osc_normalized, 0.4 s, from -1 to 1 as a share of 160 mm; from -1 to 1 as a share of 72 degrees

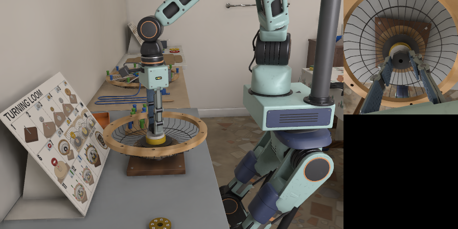R 426 177 125, 1 0 -100, 35 -94 0, 40. Base. Camera 384 1102 487, -1 -94 -34, -100 2 -3

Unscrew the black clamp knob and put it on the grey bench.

[0.000, 0.000, 0.000, 0.000, 0.000, 0.003, 0.60, 0.000, 0.000, 0.000]
